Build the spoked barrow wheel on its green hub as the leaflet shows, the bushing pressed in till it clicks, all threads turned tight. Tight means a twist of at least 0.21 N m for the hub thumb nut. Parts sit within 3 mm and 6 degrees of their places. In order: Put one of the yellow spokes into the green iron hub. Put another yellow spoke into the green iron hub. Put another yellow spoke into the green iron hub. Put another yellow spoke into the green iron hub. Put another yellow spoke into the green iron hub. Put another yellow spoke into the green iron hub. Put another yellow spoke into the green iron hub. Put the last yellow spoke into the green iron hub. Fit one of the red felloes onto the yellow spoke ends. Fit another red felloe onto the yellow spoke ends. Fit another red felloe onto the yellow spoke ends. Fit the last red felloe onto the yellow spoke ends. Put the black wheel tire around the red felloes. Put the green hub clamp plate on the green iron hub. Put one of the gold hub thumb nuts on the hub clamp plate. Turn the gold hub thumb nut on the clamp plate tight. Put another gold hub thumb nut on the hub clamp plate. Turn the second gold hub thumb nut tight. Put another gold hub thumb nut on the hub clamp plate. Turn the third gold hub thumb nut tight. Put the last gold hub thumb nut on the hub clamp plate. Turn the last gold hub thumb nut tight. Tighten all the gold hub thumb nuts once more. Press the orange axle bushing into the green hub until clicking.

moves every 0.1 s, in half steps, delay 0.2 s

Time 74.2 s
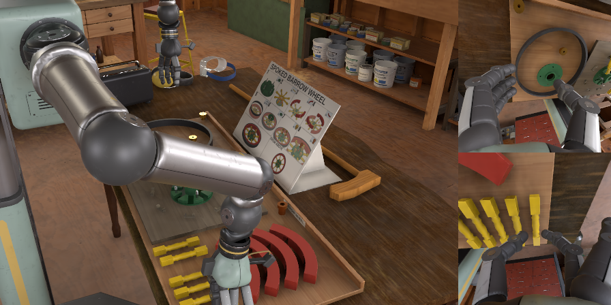C530 R495693424482598491541500409021t500480645i523602629m500519647r477603629e463580392 L449657656503597476544477413064t500542645i523461647m500461647r477461647e377561661

hold
R499498502
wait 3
R496516495500504500500
R496534492500506500500
R497540493499504502500
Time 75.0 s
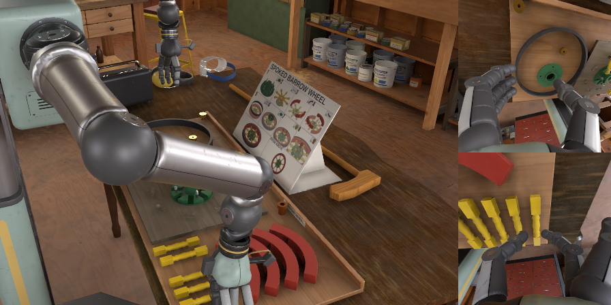C530 R495694424482598491540500408021t500480645i523602629m500519647r477603629e463580392 L448657656503597476544477413064t500542645i523461647m500461647r477461647e377561661

R498534496500502500500
R498518499
Rm500499500
hold
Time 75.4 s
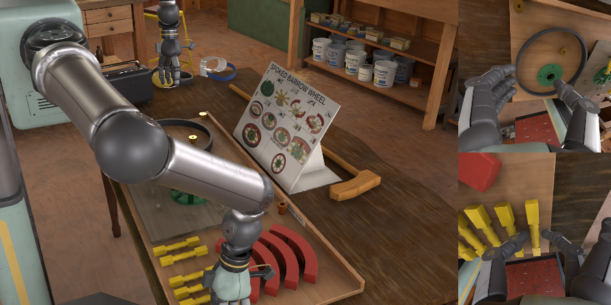C530 R495700423481598492538500408021t500480644i523602629m500519647r477603629e466581394 L449657656503597476544477413064t500542645i523461647m500461647r477461647e377561661

Rt500499501
Rt500500501m500497500
R498502499t500503501m500494500
R498500499t500504501
Rt500505500m500494499
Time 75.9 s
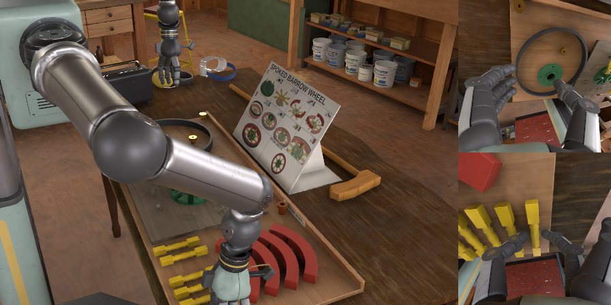C530 R495700423481598492539500408020t500481645i523602629m500518647r477603629e466581394 L448657656503597476544477413064t500542645i523461647m500461647r477461647e377561661

R497500498t500505500m500495500
Rt500503499m500497499
R498498496t500505498i500497503m500494498r500498502
R498496496i500495504r500495504
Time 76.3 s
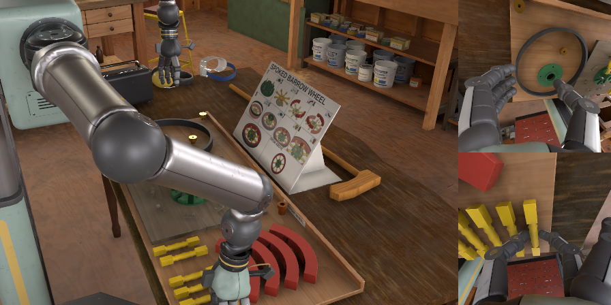C530 R495700423481598492539500408013t500483646i523602629m500513647r477603629e466581394 L448657656503597476544477413064t500542645i523461647m500461647r477461647e377561661

R498490499500500500500i500494505m500494498r500494505
R497474500i500494505
R498456503i500495504r500495504
R499438522500502500500i500494504
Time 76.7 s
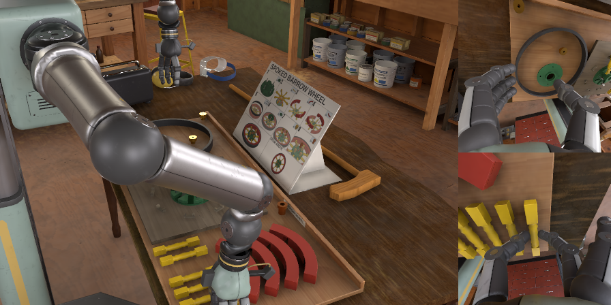C530 R495697423481598492538500408011t500484645i523597634m500513647r477597634e464581393 L449657656503597476544477413064t500542645i523461647m500461647r477461647e377561661

R498432545500504500500
R497442577500508500500
R498462604500510500500
R498480624500510500500
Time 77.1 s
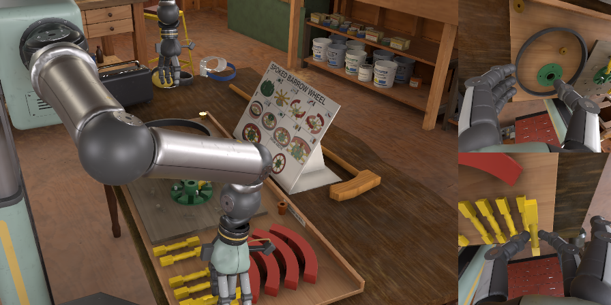C530 R494685433481598493535500406011t500484645i523591638m500513647r477594637e464579393 L448657656503597476544477413064t500542645i523461647m500461647r477461647e377561661

R498494631500512500500
R498498634500512500500
R497498633500512500500t500504499i500499501m500493498r500499500
R497498633501512498500
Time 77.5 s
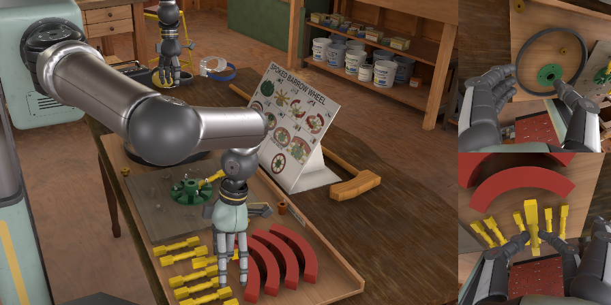C530 R494682461480598494527499404011t500484645i523591638m500513647r477594637e482578407 L449657656503597476544477413064t500542645i523461647m500461647r477461647e377561661

R497500633501512498500i500498501r500498501
R498498634503512500500i500499501m500494498r500497502e568498612
R498498631503514500500e560486619
R501498630501514498500e550490624
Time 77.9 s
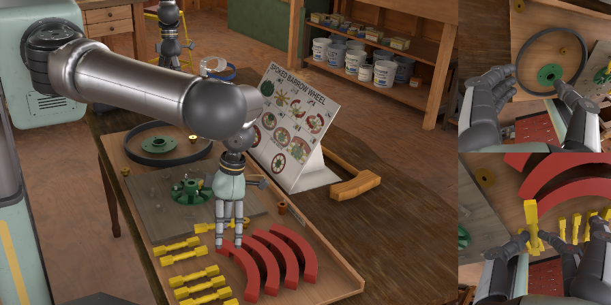C530 R494682491480598496519499402011t500484645i523589639m500512647r477591638e498579429 L448657656503597476544477413064t500542645i523461647m500461647r477461647e377562661

R499498632501512498500t500504499i500501500r500501500
R499500629501512498500
R497502628503512500500
R496512613502510501500i500503497r500502498
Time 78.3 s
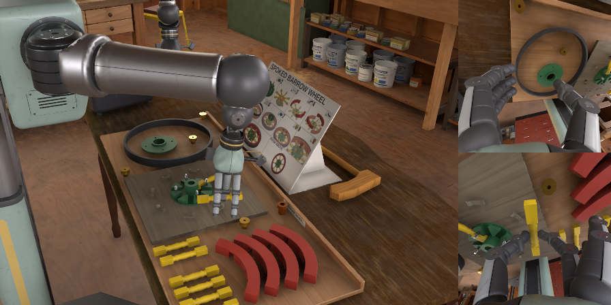C530 R493682520480598497509499400011t500483645i523591638m500512647r477591638e506579456 L448657656503597476544477413064t500542645i523461647m500461647r477461647e377561661

R498524592500508500500i500505496r500503498
R499534563501506498500i500503497r500502498
R500534534i500498501r500499500
R499526512r500500499
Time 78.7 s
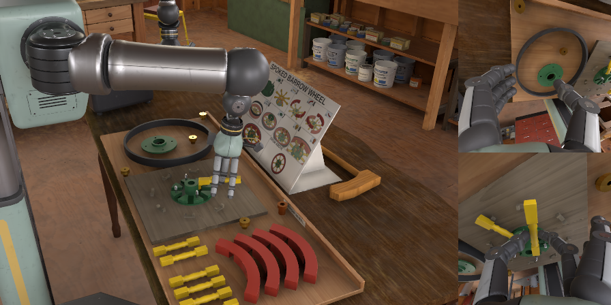C530 R493688541479598498503499400011t500483645i523594636m500512647r477594637e506584476 L448658656503597476544477413064t500542645i523461647m500461647r477461647e377561661

R500514500r500498501
R500506497
R500502497
hold
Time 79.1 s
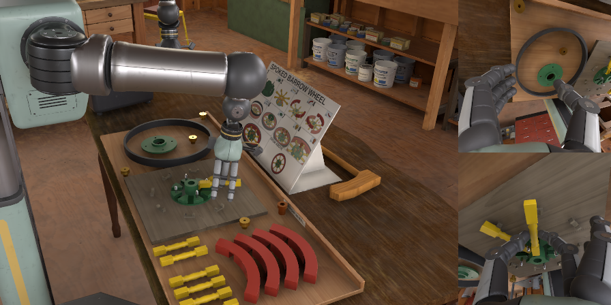C530 R493692543479598499502500400011t500483645i523591638m500512647r477591638e506587478 L448657656503597476544477413064t500542645i523461647m500461647r477461647e377561661

hold
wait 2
R498498496
R499498494
hold
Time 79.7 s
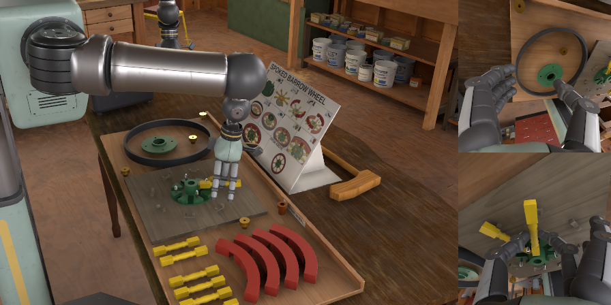C530 R493692543480598499503500400011t500483645i523591638m500512647r477591638e506587478 L448657656503597476544477413064t500542645i523461647m500461647r477461647e377561661

hold
hold
R495502497498502503500
R492506497497502505500
R494508498
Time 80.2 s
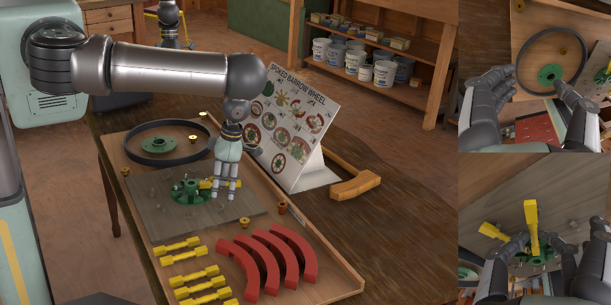C530 R493692542479598499502499400011t500483645i523591638m500512647r477591638e506587478 L448657656503597476544477413064t500542645i523461647m500461647r477461647e377561661

R497506498
R497506498
R497506498
R498504496
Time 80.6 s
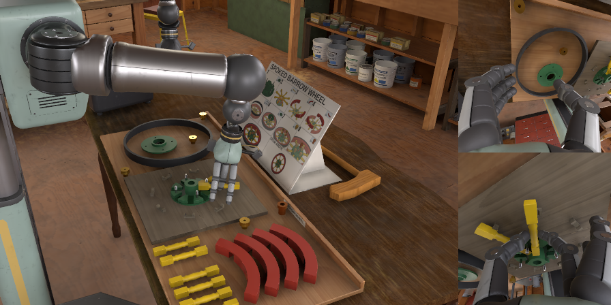C530 R492694543477597498502498400011t500483645i523591638m500512647r477591638e505588479 L448657656503597476544477413064t500542645i523461647m500461647r477461647e377561661

R498506496
R498508496
R497508498
R496504499
